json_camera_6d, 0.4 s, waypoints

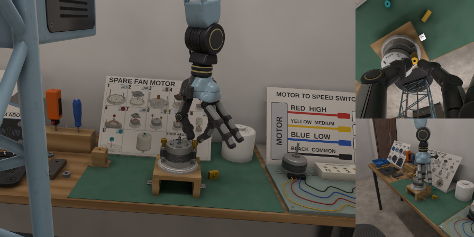R 54 47 909, -7 95 30, 84 22 -49, 8, tips 0 -17 176, 30 124 158, 0 15 178, -30 124 157. Base. Camera 1285, 6 -95 -32
{"arm": {"position": [0.054, 0.047, 0.909], "rotation": [0.534, -0.221, 0.816, 0.843, 0.216, -0.493], "gripper": 0.008, "thumb": [0.000, -0.017, 0.176], "index": [0.030, 0.124, 0.158], "middle": [0.000, 0.015, 0.178], "ring": [-0.030, 0.124, 0.157]}, "base": [0.000, 0.000, 0.000]}

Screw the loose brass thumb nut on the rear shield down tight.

{"arm": {"position": [0.053, 0.054, 0.913], "rotation": [0.545, -0.219, 0.810, 0.835, 0.228, -0.501], "gripper": 0.004, "thumb": [0.000, -0.016, 0.176], "index": [0.030, 0.125, 0.157], "middle": [0.000, 0.014, 0.178], "ring": [-0.030, 0.125, 0.157]}, "base": [0.000, 0.000, 0.000]}
